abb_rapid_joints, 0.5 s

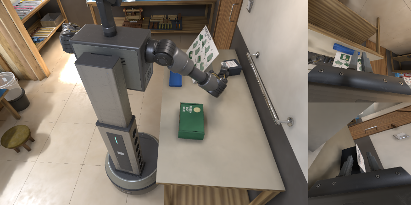R joints 14 50 -45 58 36 12 -17, 602 -608 860, 100 -8 -4, 3 -6 100, 42. L joints 71 42 -100 137 -40 -42 -81, 395 89 939, 33 -56 -76, 86 51 0, 12. Torso joints 797. Base. Camera -730 -453 1821, 64 21 -74, 27 -96 -5
T_ROB_R: MoveAbsJ [13.5,50.5,-45.4,58.4,35.7,12.4,-17.0], vmax, fine, tool0;
T_ROB_R: g_MoveTo 42.0;
T_ROB_L: MoveAbsJ [71.2,41.8,-99.6,136.7,-39.8,-42.3,-80.8], vmax, fine, tool0;
T_ROB_L: g_MoveTo 12.0;
Set_torso [796.5];
Set_base [0.0,0.0,0.0];

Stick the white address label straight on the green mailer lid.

T_ROB_R: MoveAbsJ [13.5,50.5,-45.4,58.4,35.7,12.3,-17.1], vmax, fine, tool0;
T_ROB_R: g_MoveTo 2.0;
